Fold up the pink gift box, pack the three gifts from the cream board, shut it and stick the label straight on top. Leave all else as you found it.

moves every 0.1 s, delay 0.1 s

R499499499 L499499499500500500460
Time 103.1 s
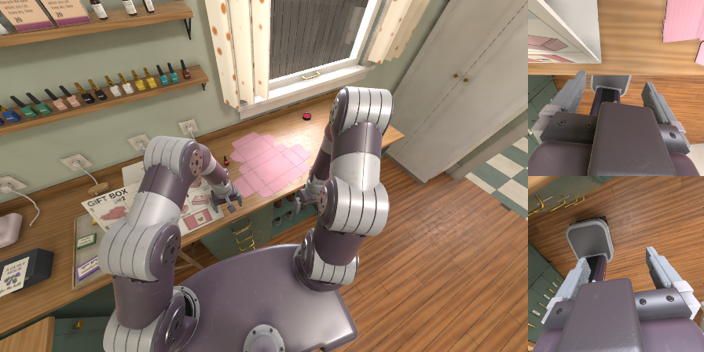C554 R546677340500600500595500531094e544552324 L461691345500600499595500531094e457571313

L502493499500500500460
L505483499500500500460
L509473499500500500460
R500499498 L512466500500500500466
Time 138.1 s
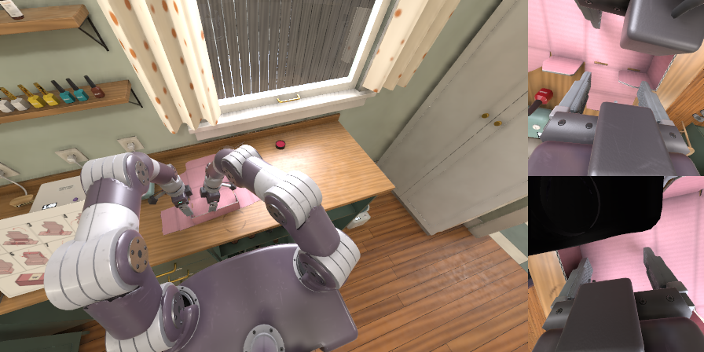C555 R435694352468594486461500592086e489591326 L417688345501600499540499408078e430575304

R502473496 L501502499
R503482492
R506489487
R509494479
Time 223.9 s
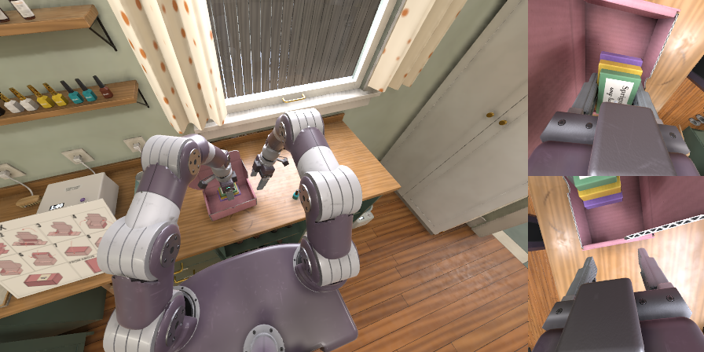C555 R491678372466593485461500592070e523572336 L462682358500600500538500408055e456570313

R495509496 L499508499500500499500
R494510496 L499514499
R495507497 L499519499
R496505497 L499524499
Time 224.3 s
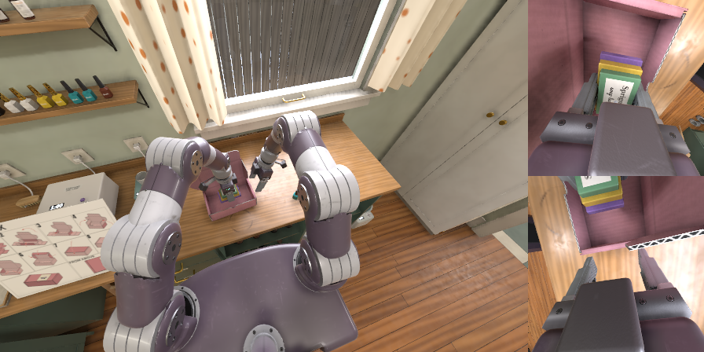C555 R489681372466593485461500592070e521574337 L462687358500600500538500408055e456573314

R497505497 L500528499
R497504497 L500525499
R497504498 L500518499
R498504498 L500512498
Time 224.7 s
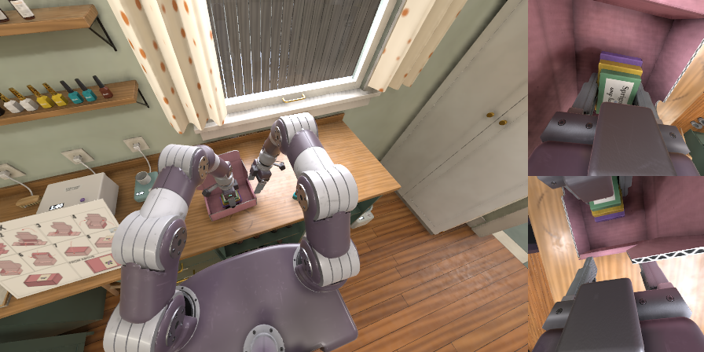C555 R488684371466593486462500592070e520576337 L462698358500600500538499408055e457582318

R499505498 L500506499
R500505499 L500504499
R500507499 L500503499
R500508498 L500502499
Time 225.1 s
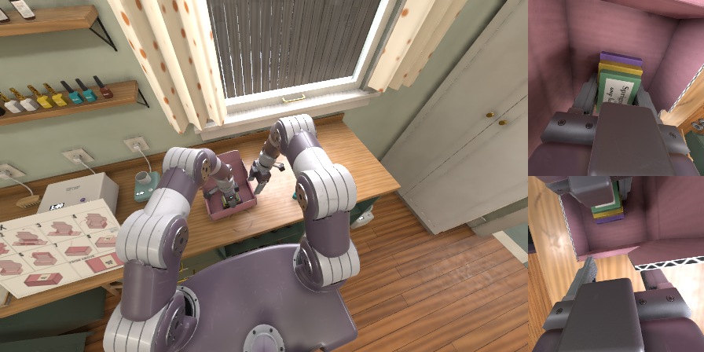C554 R488685371465593486461499592070e520578339 L462702358500600500538500408055e457585320

L499501500
hold
R500508498500500499500
hold
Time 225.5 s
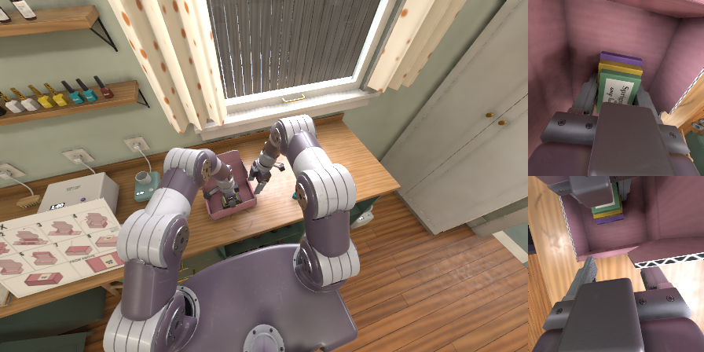C554 R487685372464592486461499592070e520578340 L461702358500600500538500408055e457586320

hold
L500500500500500500514
hold
hold
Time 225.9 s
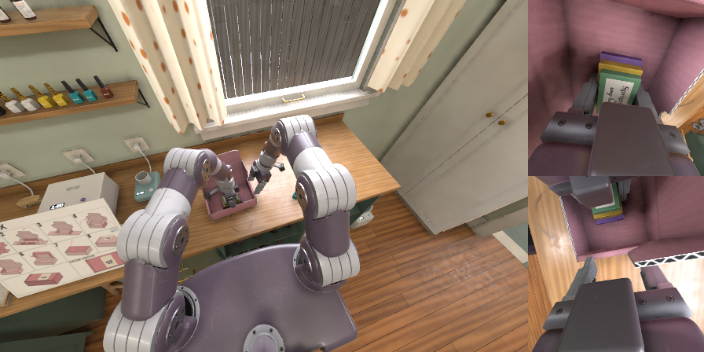C554 R487685372464592485461499592070e520578340 L461702358500600500539500408068e457586320

hold
L500493500
L500482500
L500471500
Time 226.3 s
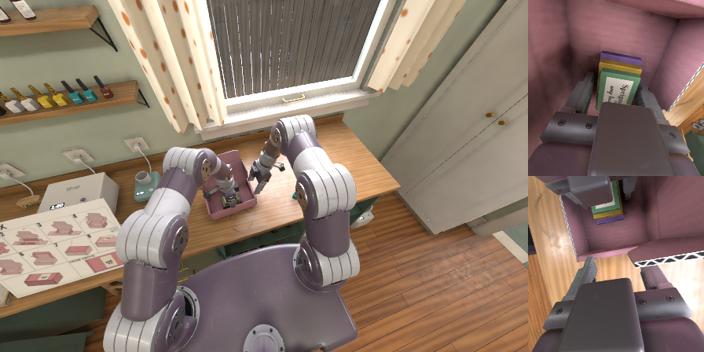C554 R487685372464592485461499592070e520578339 L462700358500600500538500408069e457585320

L499463499
L498463498500498499500
L496470498500496498500
L492479496500492497500
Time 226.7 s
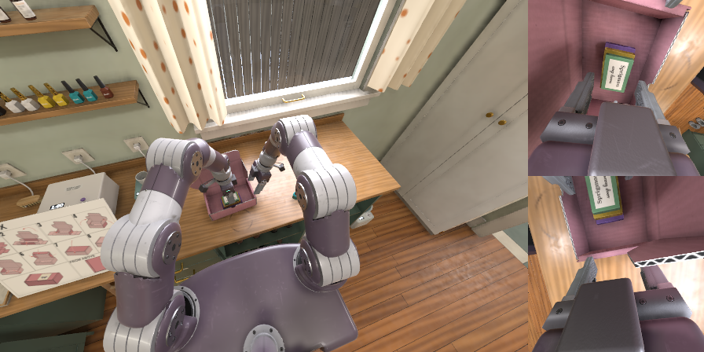C554 R487685372464592485461499592070e520578340 L461685358501600501541501409069e456574315

L487486493502487496500
L483491491503483495500
L483493490502482495500
L483494491502483494500
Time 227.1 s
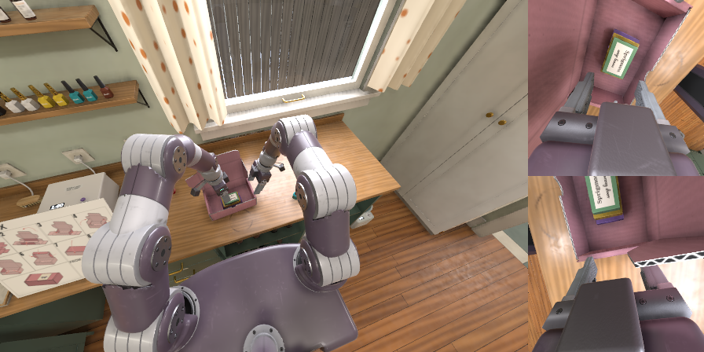C554 R487685372464592485461499592070e520578340 L455679355507600506559500419069e451567311

L482495491503483494500
L482495491503482495500
L483495491503482495500
L483495491502483494500
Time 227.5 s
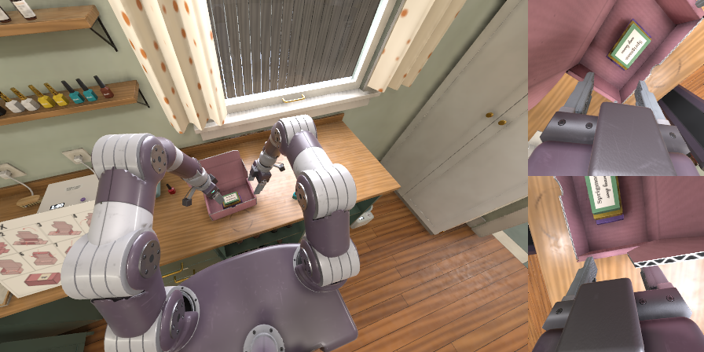C554 R488685372464592485461499592070e520578340 L448677351513598513579498438069e444562306

L482495492502483493500
L483496492502483493500
L484496493502483493500
L484496494502483492500
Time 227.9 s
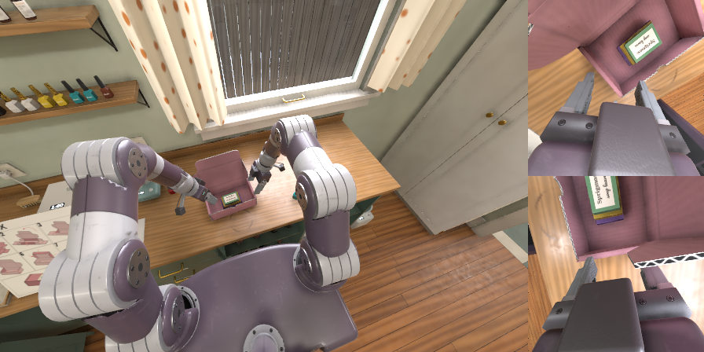C554 R488685372464592485461499592070e520578340 L440675347519596521592491461069e438560301

L484497495502484491500
L485498496502484491500
L486498497502484491500
L486498497501485490500
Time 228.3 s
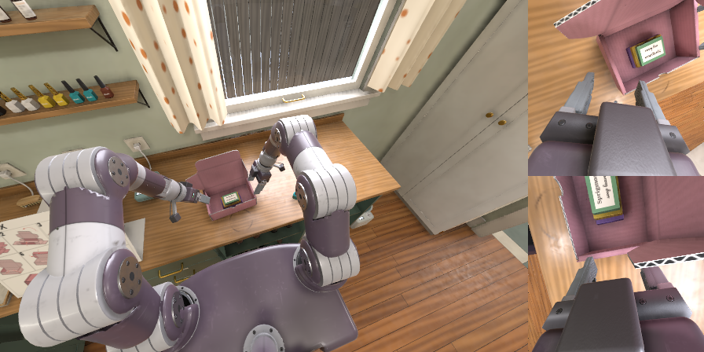C554 R488685372464592486461499592070e520578340 L434674345525592530597479485069e432561295

L485498497501485490500
L484498497502484490500
L485498497501484490500
L485498497501484491500
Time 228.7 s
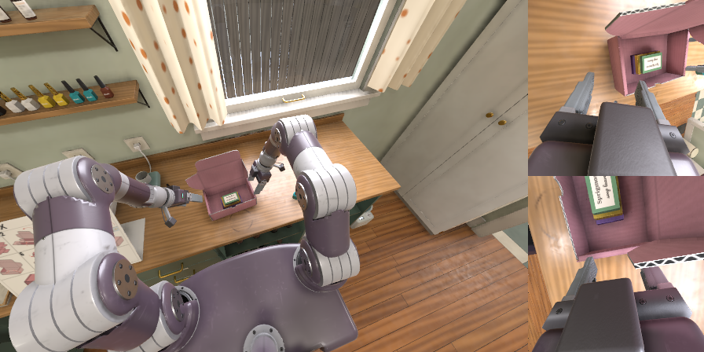C554 R488685372464592486461499592070e520578340 L426673343531586539592462510069e424563290

L485498497502484490500
L486498497502485490500
L486498498501486491500
L490499498501490494500
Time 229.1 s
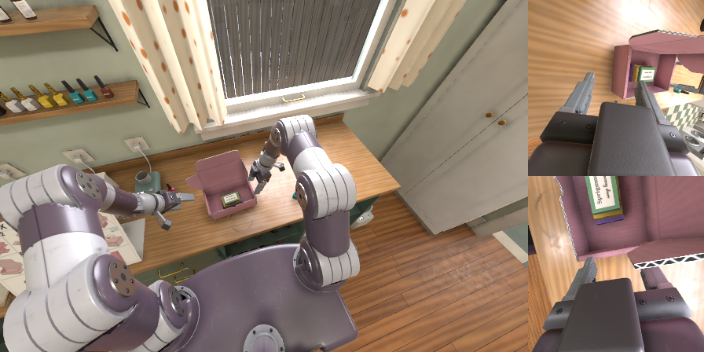C554 R488685372464592486461499592070e520578340 L420672342533581548582450528069e421564288

L496499499501495498500
hold
L501500500499500500500
hold
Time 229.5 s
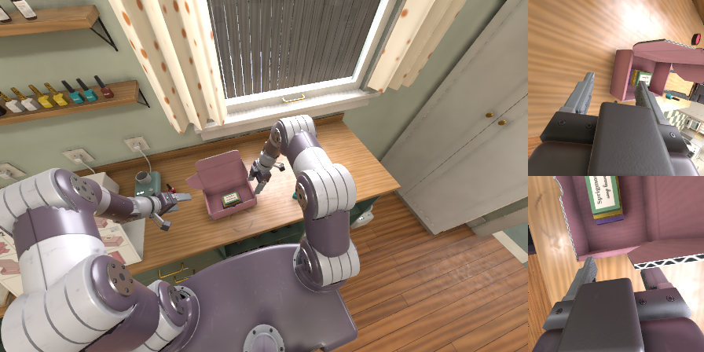C554 R488685372464592486461499592070e520578340 L418672342533579551578447533069e419564286

hold
L500500501
L498500506502499500460
L494499514504498500460
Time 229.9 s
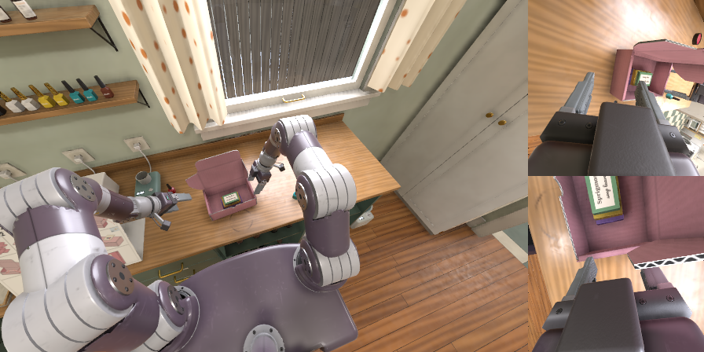C554 R488685372464592486461499592070e520578340 L418672342533579551578447533069e419564287

L490499523506497501460
L487499531509495501469
L486499533509494501500
L488499530508495501500
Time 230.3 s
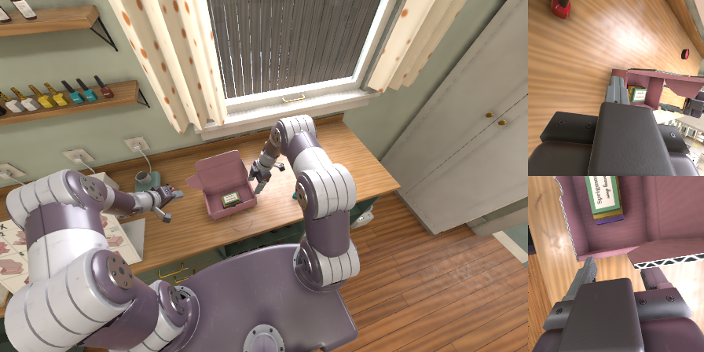C554 R488685372464592486461499592070e520578340 L413672353529574561576444532000e418569289

L493499527507496501500
L500499524
L508499520502499501500
L515499515
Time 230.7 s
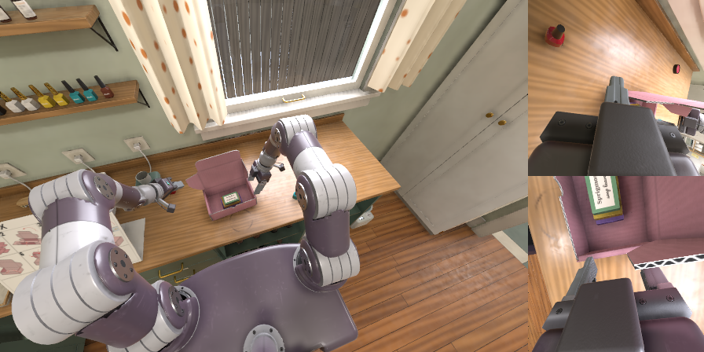C554 R488685372464592486461499592070e521578340 L411672364525570567576442531000e418574293

Re498504500 L517499509e509498507
L515499504
L512500497
L512501488
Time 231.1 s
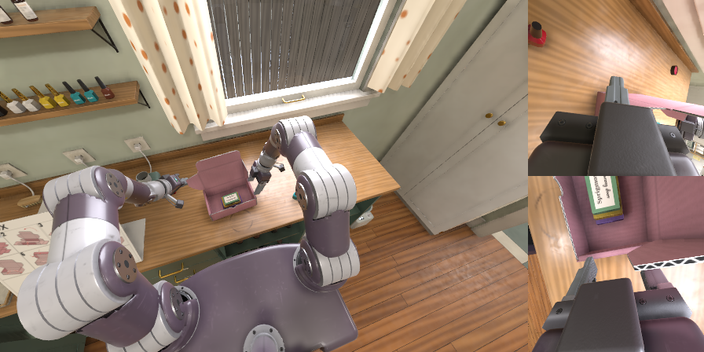C554 R488686372464592486461499592070e521579340 L417672367524569568576443531000e421574296

L514501484
L515502481
L516502480
L517501481
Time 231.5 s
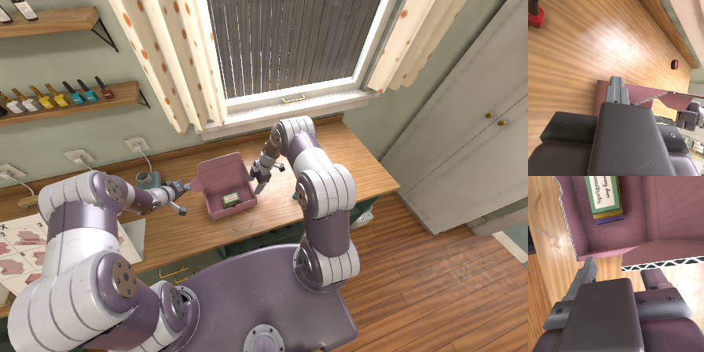C554 R488686372464592486461499592070e520579340 L422673360524569568576443531000e424572291

L520500484
R500508498 L523500490
L525500495
L525500501
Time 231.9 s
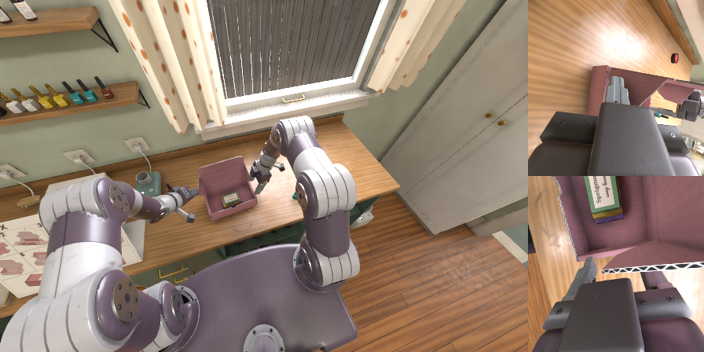C554 R488686372464592485460499592070e520579339 L431673354524569568576443531000e429570287

L523500507
L520499514
L515499519
L509499522
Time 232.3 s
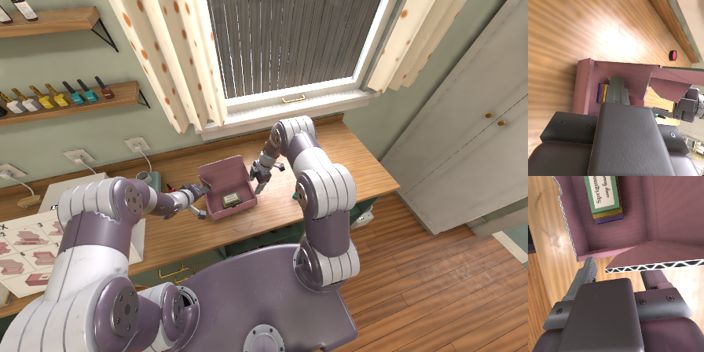C554 R488686372464592485461499592070e520579340 L440673358524569568576443531000e435571288

L504499522
L500500521
L499500516
hold
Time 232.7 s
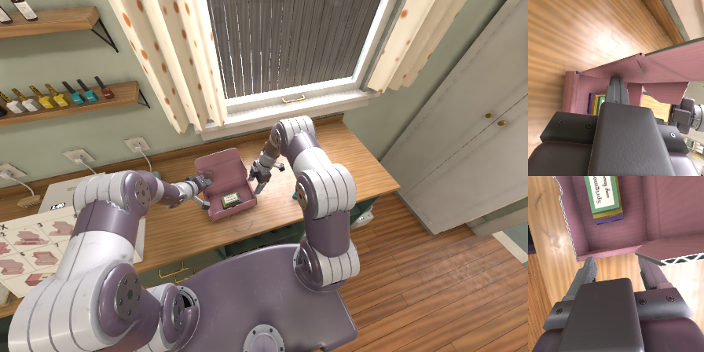C554 R488686372464592485461500592070e520579340 L441673368525570567576443531000e436573294

hold
hold
L504496492498500500500
L509493483495501500500
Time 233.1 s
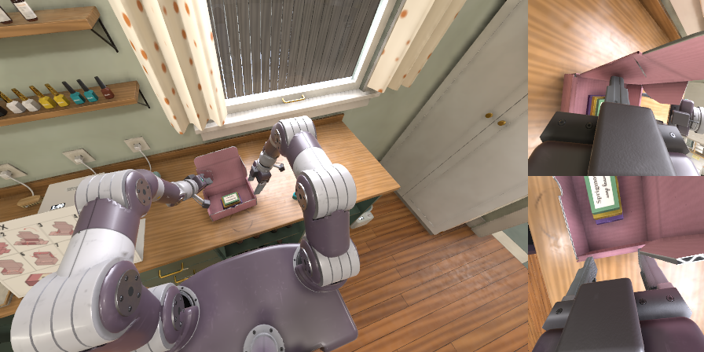C554 R488686372464592485461500592070e520579340 L441673367525570567576443531000e436573294

L513491476493501500500
L515488473491501500500
L515485476491501501500
L512481483492502502500
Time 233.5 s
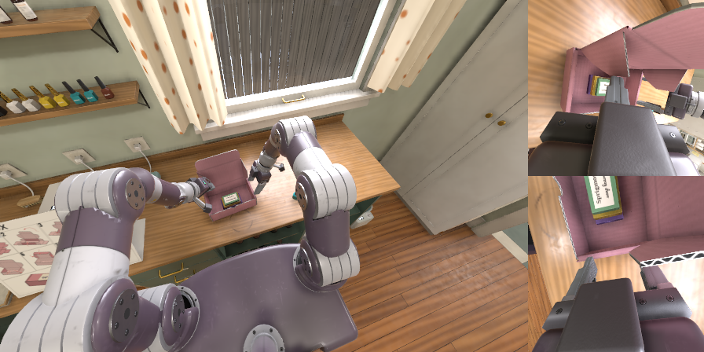C554 R488686372464592485461500592070e520579340 L447668357525577559576447537000e439565289

L509474492493502504500
L505468499494502507500
L504467504494502508500
L503469506494502507500
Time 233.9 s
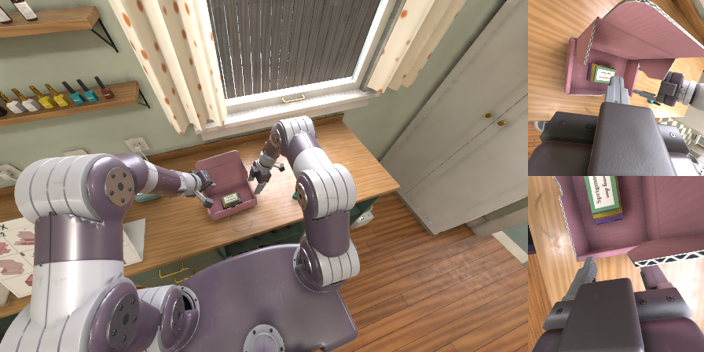C554 R488686372464592485461500592070e520579340 L450655354520584551581457539000e443552285

L502470506495502507500
L502472507496501507500
L501475508497501506500
L498479511498501507500
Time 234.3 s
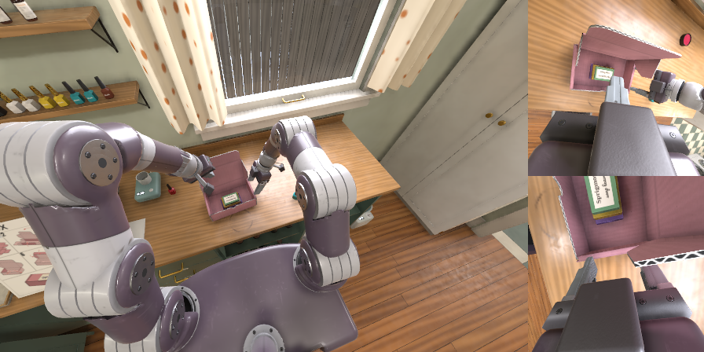C554 R488686372464592485461500592070e520579339 L451642357512588546586468540000e445539285

L496484517499500508500
L493490524500500508500
L491495531502500508500
L491498532503500508500
